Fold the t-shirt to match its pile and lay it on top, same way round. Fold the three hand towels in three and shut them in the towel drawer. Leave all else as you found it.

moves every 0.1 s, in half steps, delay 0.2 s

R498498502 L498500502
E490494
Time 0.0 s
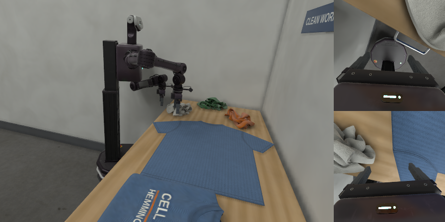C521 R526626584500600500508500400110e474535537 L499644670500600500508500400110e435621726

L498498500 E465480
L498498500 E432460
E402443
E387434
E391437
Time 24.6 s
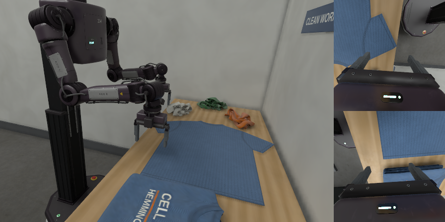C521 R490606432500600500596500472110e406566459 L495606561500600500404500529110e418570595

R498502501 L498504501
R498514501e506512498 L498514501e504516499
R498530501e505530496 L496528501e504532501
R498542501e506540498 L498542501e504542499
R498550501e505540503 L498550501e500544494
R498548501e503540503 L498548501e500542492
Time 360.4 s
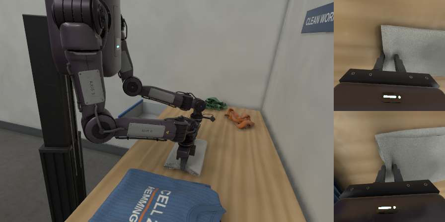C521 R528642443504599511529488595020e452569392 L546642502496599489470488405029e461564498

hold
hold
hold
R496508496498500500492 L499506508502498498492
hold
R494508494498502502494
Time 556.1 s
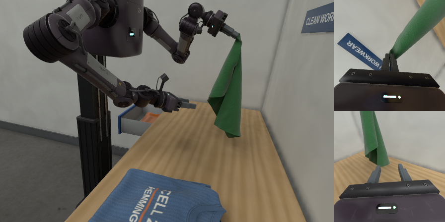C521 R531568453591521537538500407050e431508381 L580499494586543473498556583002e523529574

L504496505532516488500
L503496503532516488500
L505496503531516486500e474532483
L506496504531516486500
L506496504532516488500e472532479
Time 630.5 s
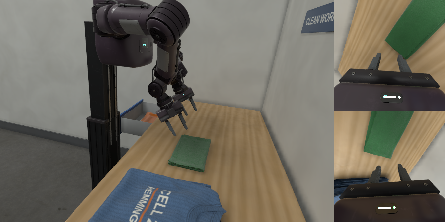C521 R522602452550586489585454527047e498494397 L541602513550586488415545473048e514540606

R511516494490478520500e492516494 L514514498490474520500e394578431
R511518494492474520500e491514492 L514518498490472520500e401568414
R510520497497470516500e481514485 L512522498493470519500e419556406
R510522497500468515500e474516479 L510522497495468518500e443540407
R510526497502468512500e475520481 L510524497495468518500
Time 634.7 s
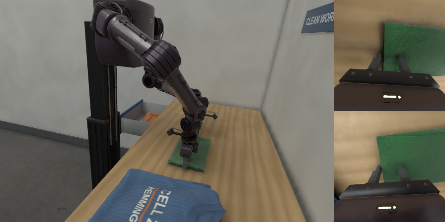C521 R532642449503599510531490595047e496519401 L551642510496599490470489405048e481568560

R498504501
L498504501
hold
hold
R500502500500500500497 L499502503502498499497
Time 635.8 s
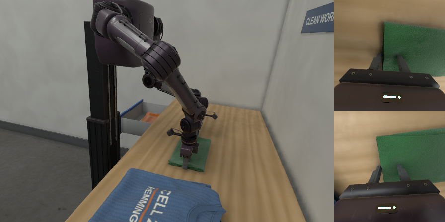C521 R532642449503599511530489595046e496519402 L551642510497599489470489405042e481568561

hold
R497504499498500501497 L499506504502500499497
hold
R497506497496500501497 L500504506502498499497
hold
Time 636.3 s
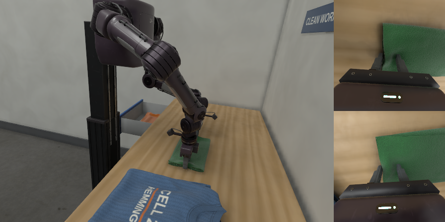C521 R532642450503599511530488595041e496520402 L551642510497599489470489405038e481568561

R496506495498500501497 L500506506502500499497
hold
R496506493496500501497 L499506509503500501497
hold
R496506493496500501497
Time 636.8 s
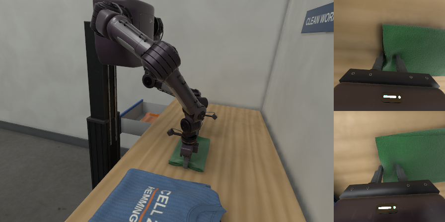C521 R532642450504599512530488595035e496520402 L551642509497599488469488406032e481568561

L499506509504498499500
R496508493496502501497
L498506507
R496506495496500501497 L499506504
R497506497 L499506503504500501497
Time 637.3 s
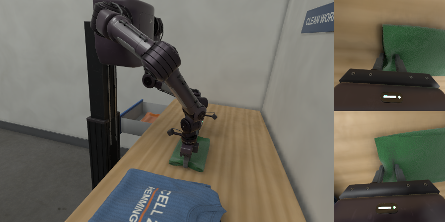C521 R532642451504599512530488594031e496520402 L551642509497599488470488405032e481568561

R497506497496500501497 L496504501503500501496
L496506501502500499508
R497506499496500501497 L496506499
L496504499502500499497
R497506499496500501497 L496506499
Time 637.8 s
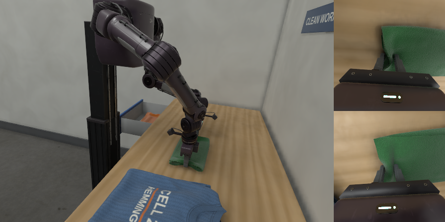C521 R532642451504599512530488595025e496520402 L551642509497599489470489405028e481568561

R498504501 L495506497
R498504501498500501497 L494504496
R499506503 L495506497503500501497
R499504503498500501497 L495506497
L496504499500500500497
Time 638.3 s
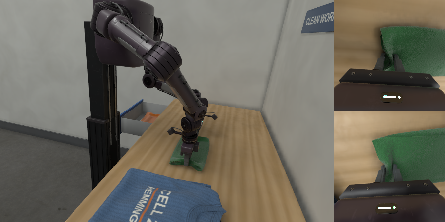C521 R533642452503599511530489595020e497520403 L550642508497599489470489405023e481568561

R498504501498500501497
L496506501502500499497
hold
L497506503503500501497
hold
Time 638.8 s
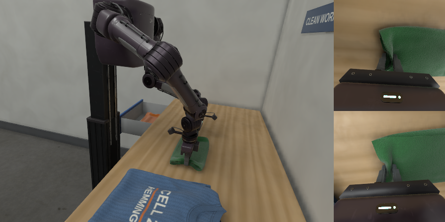C521 R533642452503599510530489595017e497520403 L550642507498599490470489405019e481568561

hold
R497504499500500500493 L497506503500498500492
hold
R497504499498500501493 L497508505502500499495
hold
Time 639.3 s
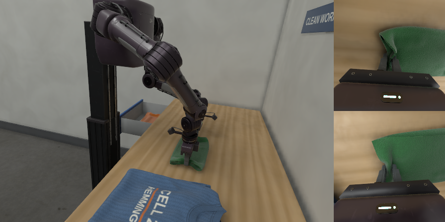C521 R533642452503599511530489595017e497520403 L550642507497599489470489405012e481568560

hold
R497506497498500501494
L497508505503500501496
hold
hold
hold
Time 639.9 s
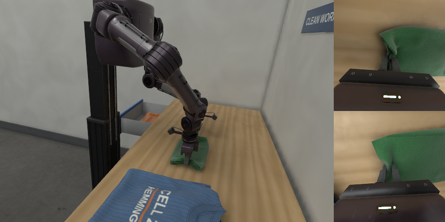C521 R533642452503599510530489595013e497520403 L550642507498599489469489405009e481568560

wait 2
Le489502491
Le478502484
Le481500487
hold
R497502499 L497504505e489498491
R497490499 L497492505e488500489
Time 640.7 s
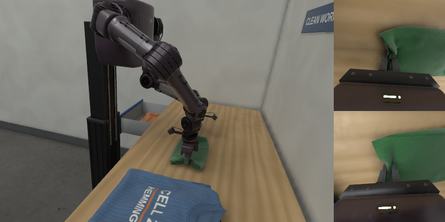C521 R533642452503599511530489595013e497520403 L550642507497599489469489405009e477569557

R500476500496502501492 L496478501503498501497
R501462502 L498464501504498501497
R501452504496500501500 L503452501504498499497
R504448505496500501500 L503448501504498499500
R504450505496500501500 L503450501504500499500
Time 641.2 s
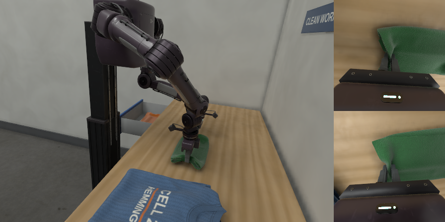C521 R533637453503600509531490595011e497517402 L550637506497600491470490405007e474569555

R505450503496500501500 L506450500504500499500
R509450503496500501500 L509450501504500499500
R509454503496500501496 L509454501
R509460503496500501500 L509460501502500499500
R508468504496500501496 L507468502504500499500
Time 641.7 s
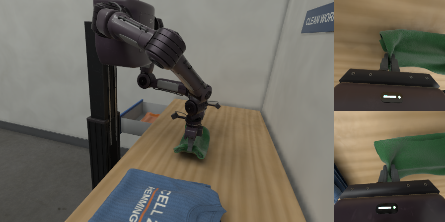C521 R535623454502600507531493595010e498510400 L552623506498600494470493405007e474568553

R503478503 L505478503
L503490501
L498496501
hold
R498498501
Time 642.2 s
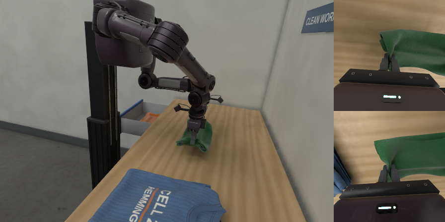C521 R537616454502600504531495595010e500506400 L554616506498600495470495405007e476568551

L499500503
hold
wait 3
B498502501
B493507503
B488512506
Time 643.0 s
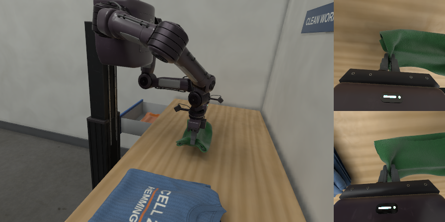C521 R537616454502600505531495595010e500506400 L554616506498600495470495405007e476568551

B483518509
B478523511
B473527513
B469531515
B466535518
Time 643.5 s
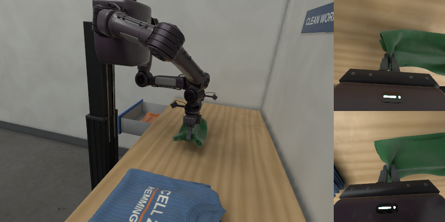C521 R533616469502600505528495596010e498506411 L548616521498600496473495404007e469568562

B462539519
B458542521
B456544522
L497498505500498500497 B454546523
B452548524
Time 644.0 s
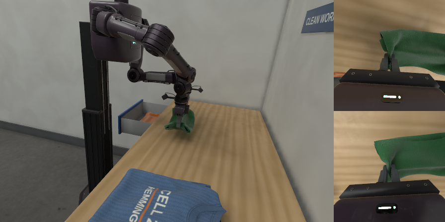C521 R522616501501600505521495598010e491506440 L533616555499600495480495402007e453568588

B451549524
B451549524
B450550525
B451549525
B452548524
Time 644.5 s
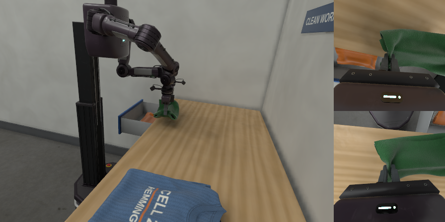C521 R504616542501600505512495599010e479506478 L510616596499600495490495401006e427568622

B453547523
B456544522
L498498498 B458542521
B462539519
B465535517
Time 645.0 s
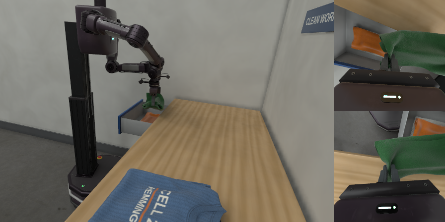C521 R483616580500600505503495600010e464506514 L484616635500600495499495400006e400568652

B469531516
B474527514
B478522511
B483517508
B488513506
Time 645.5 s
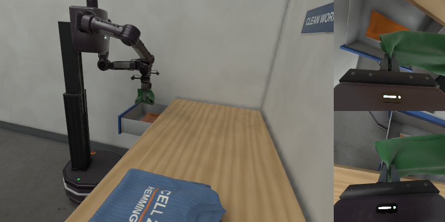C521 R467615604500600504496496600010e452506539 L465616659500600495505495400006e378568672

B493508503
hold
hold
hold
hold
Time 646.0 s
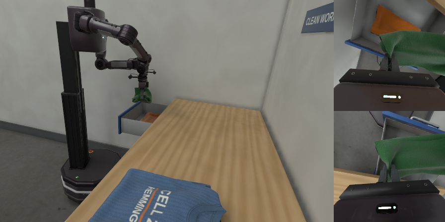C521 R463616610500600505495495600010e447506546 L460616665500600495506495400006e371568679

hold
hold
hold
hold
hold
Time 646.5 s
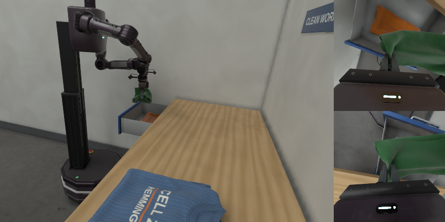C521 R463616610500600505495495600010e447506546 L460616664500600495506495400006e371568678

hold
hold
Le509500490
R498498502
R505500512 L503500512500500500500
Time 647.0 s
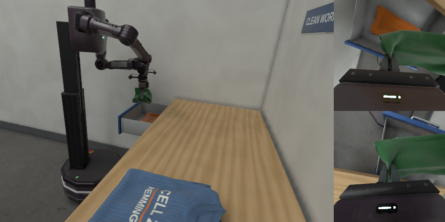C521 R463616610500600505495495600010e447506546 L460616664500600495506495400006e371568679

R513504527 L511504527
R518508541498502500500 L518508537502502500500
R520510547498504500500 L526508543502504498500
R516510545498506500500 L530508542502506498500
R510508537498510500500 L530508534502510500500
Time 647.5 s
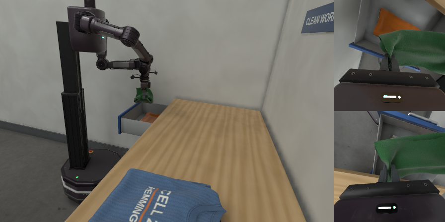C521 R467617616500600504496496600010e449508552 L463617670500600496505496400006e374568678

R504508530498518500500 L535508526504518500500
R501508524496526500500 L541506520504526498500
R495506520496528500500 L545504514504530498500
R491504518498528500500 L546504508504528498500
R487504513498524500500 L540504504502522498500
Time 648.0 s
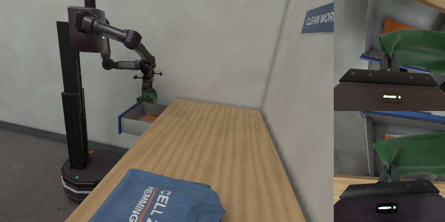C521 R469620626500600501513499599009e450513563 L474620678500600499488498401006e384568681

R490504505498518500500 L530502502502518500500
R494500502498510500500 L516500499
L504498498500504498500
R496498500500502500500
hold
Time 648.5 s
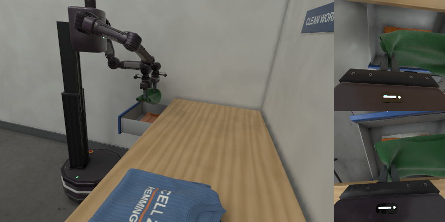C521 R467621628500600500528500596009e450515566 L483621679499600500472500404006e394566684

hold
hold
hold
R496498500
L498498500500502500500
hold
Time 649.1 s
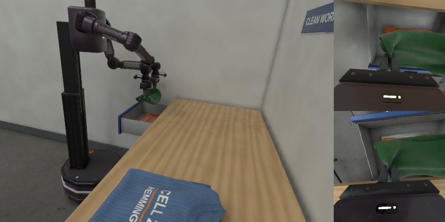C521 R467621628500600500529500596009e450516566 L483621679500600500471500404006e394566684

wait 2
R498500498
R498506498 L498504498
R498516498e502514504 L498516498e508516502
R498528500e502528502 L498528500e506532500
R498538500e500542502 L498538500e506540500
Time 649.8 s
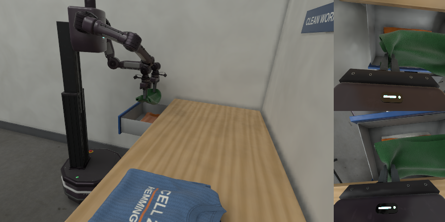C521 R467622628500600500529500596009e450516566 L483622679500600500471500404006e394566685

R498548500e498546504 L498546500e506540504
R498550498e498548506 L498550500e506540506
R498544500e500544504 L496544500e506538504
R498538500e500540502 L496538500e506538502
R498538498e500540502 L498538500e506538502
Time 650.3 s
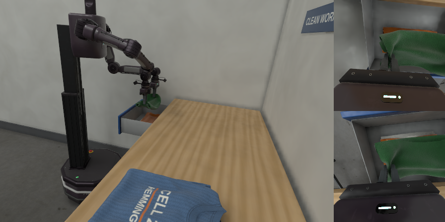C521 R467634628500600500529500596009e450527567 L483634679500600500471500404006e394576685

R498536498e500540500 L498536498e506538500
R498536498e500540502 L498536498e506538500
R498536500e500540502 L498536500e506538500
R498540500e500540502 L498540500e506538502
R498538500e500540502 L498538500e506538502
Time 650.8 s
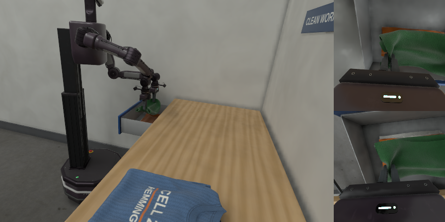C521 R467645628500600500529500596009e450538567 L482645679500600500471500404006e394587685

R498536498e500540502 L498536500e506538500
R498538498e500540502 L498536500e506538500
R498538500e500540502 L498538500e506538502
R498532500e500538500 L498532500e506538500
R498522500e502530498 L498520500e506534496
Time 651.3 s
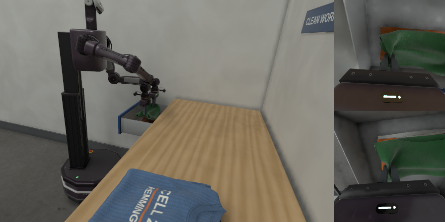C521 R467656628500600500529500596009e450549567 L482656679500600500471500404006e394599685

L498506498e506518496
hold
R498498498
hold
hold
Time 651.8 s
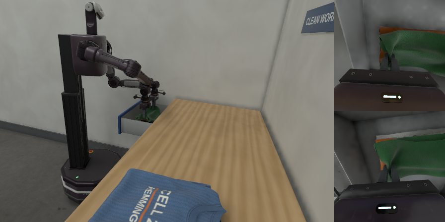C521 R467661628500600500529500596009e450555566 L482661679500600500471500404006e394606684

hold
R500500502 L498500498
R500500506 L496502494
R499502510500502498500 L494502492
R501502512 L495502490
R501502514 L495502490
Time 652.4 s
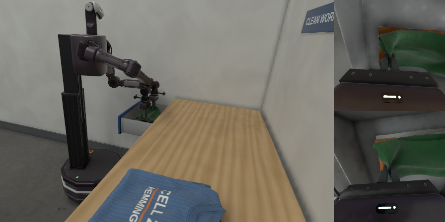C521 R467661629500600500529500596009e450555567 L482661678500600500471500404006e394605684

R501502512 L495502490
R502502508 L494502492
R500500506 L496500494
hold
hold
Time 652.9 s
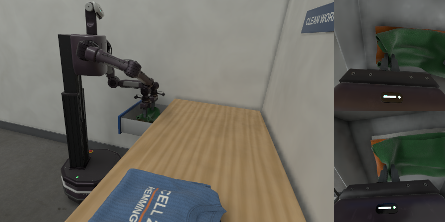C521 R468662632500600500529500596009e450556570 L481662676500600500471500404006e393606684

hold
hold
hold
L496498500
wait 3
R498504498 L498504500
R498510496 L500510502
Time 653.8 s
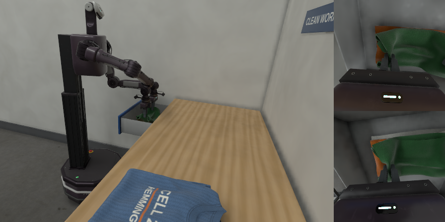C521 R468662633500600500529500596009e450556571 L481662676500600500471500404006e393606684

R498516496 L500516504
R498518496 L500518504
R496520494 L500518504
R494520492500500500500 L502518506500500498500
R495518490 L502518506
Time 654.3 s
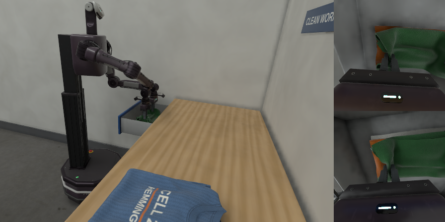C521 R468666632500600500529500596009e449558571 L481666677500600500471500404006e393606686

R497518490 L500518506
R497516490 L500516508
R496514492 L500514508
R496512494 L502510506
R496508494 L500508504
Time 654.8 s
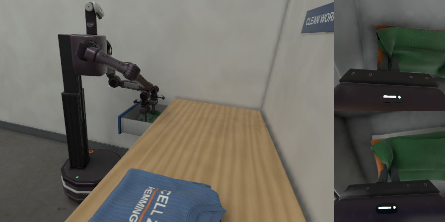C521 R467671629500600500529500596009e448561571 L482671679500600500471500404006e394605688

hold
R498500498 L498500500
hold
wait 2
R498502498 L498502500
R498508498 L500506502
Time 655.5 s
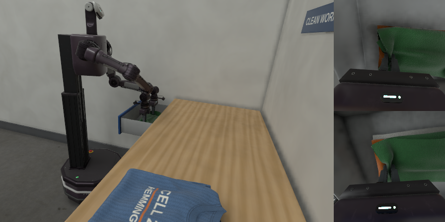C521 R467673629500600500529500596009e448562570 L482673680500600500471500404006e395605689

R496510498 L500510502
R496510498 L500510502
R498510496 L500508502500500500500
R498510496 L498510502
R496512496 L498512502
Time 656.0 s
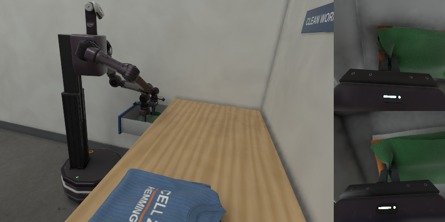C521 R467676628500600500529500596009e447563570 L482676680500600500471500404006e395605690

R496512496 L498510504
R496510496 L500508504
R498498500 L498498500
hold
R498500498
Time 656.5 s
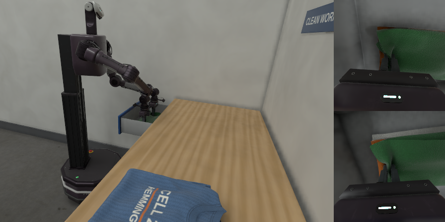C521 R466678628501600501529499596009e447564571 L483677681500600500471500404006e396605691

hold
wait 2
R496500494498500502535 L498500504502500500538
R495500490 L498500508
R495498488 L499498510
R495498484 L499498514
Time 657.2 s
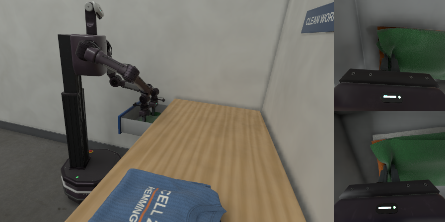C521 R466677628500600500528500596009e447564571 L482677681500600500471500404006e396605691

R495496484 L501496516
R495494486 L501496512500500502500
R495496488 L501496510
R495496488 L501494510
R495494486 L503492512
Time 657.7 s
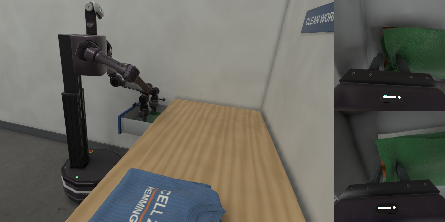C521 R465676624500600500529501596044e447563567 L483676685499600500471500404044e397604691

R495492486 L503492512
R495492488 L501492510
R495494490 L501492510
R496494492 L502492508
R496494494 L500494504
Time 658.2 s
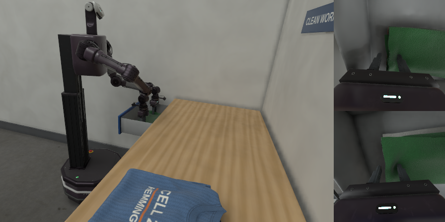C521 R464675621500600500529500596045e447562564 L484675688499600500471500404044e397604692

L498496502
R498498498
hold
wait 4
R500500498
hold
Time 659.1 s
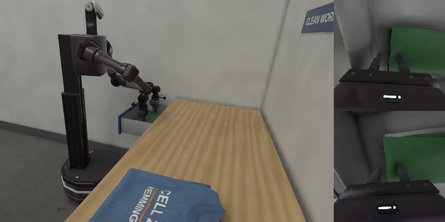C521 R464674620500600500529501596044e447561562 L484674689499600500471500404044e398604692

hold
R498498500
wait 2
Le497502490
Le491504484
L498498498e493502484
Le497502486
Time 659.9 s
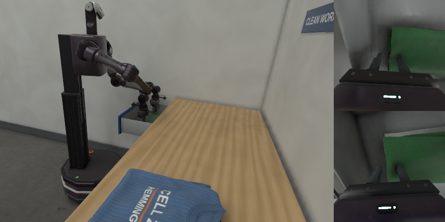C521 R464674620499600499529501596044e447561562 L484674689499600500471500404044e397604691

hold
Le503498486
hold
Le507498484
Le511496481
